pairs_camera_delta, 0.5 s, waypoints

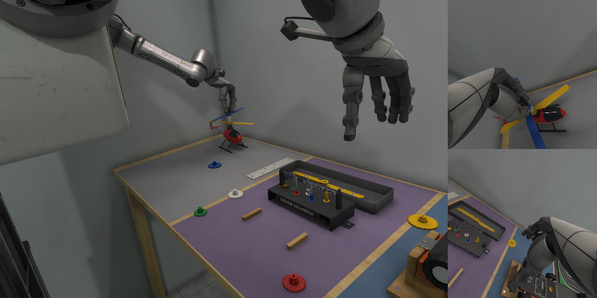R 243 -44 478, 12 93 34, 83 -28 49, 104, tips 9 -10 133, 25 112 135, 7 113 135, -11 113 131. L 20 -167 1187, 12 93 34, -60 34 -73, 12, tips 16 -36 134, 26 -61 135, 6 -68 135, -11 -46 60. Base. Camera 424, -12 -93 -34

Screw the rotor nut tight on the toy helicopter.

R: position x=+0 y=+0 z=+0 rotation rx=+0.1 ry=+0.0 rz=+0.0 | L: position x=-2 y=-4 z=-1 rotation rx=+0.0 ry=-0.5 rz=-0.3 grip=+19 thumb thumb_x=-1 thumb_y=+9 thumb_z=+0 index index_x=+0 index_y=-13 index_z=+0 middle middle_x=+0 middle_y=-7 middle_z=+0 ring ring_x=+0 ring_y=+3 ring_z=+9 | base forward=+0 left=+0 turn_left=+0.0
